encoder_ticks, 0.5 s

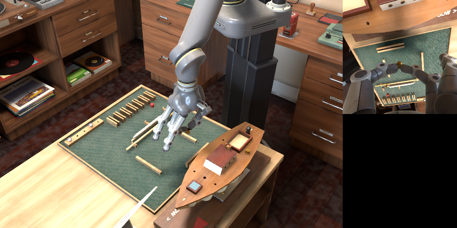R joints -60 47 -22 103 17 42 3, 446 375 982, 0 0 -100, 99 14 0, 5, tips 0 -17 158, 30 106 170, 0 12 160, -30 105 170. Torso joints 927. Base. Camera 888 1158 1806, -34 -69 -64, -89 46 -2
1362,2577,1803,3219,2240,2525,2084,5,0,-17,158,30,106,170,0,12,160,-30,105,170,927,0,0,2048

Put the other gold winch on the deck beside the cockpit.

1164,2588,1715,3207,2303,2580,2452,0,0,-14,157,30,106,171,0,8,158,-30,105,170,927,0,0,2048
